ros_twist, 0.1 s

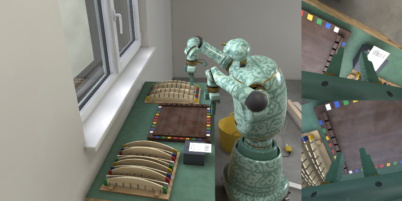R 441 -84 253, 0 0 -100, 21 98 0, 32. L 371 254 226, 0 0 -100, -3 100 0, 32. Base. Camera 654 1621 1001, 3 -89 -45, -100 0 -6

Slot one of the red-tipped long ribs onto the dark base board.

right_twist: {linear: {x: 0.016, y: -0.054, z: -0.002}, angular: {x: 0.00, y: 0.00, z: -0.66}}
right_gripper: {position: 0.025}
left_twist: {linear: {x: 0.137, y: 0.167, z: -0.053}, angular: {x: 0.06, y: -0.04, z: 0.17}}
left_gripper: {position: 0.025}
cmd_vel: {linear: {x: 0.000, y: 0.000}, angular: {z: 0.00}}
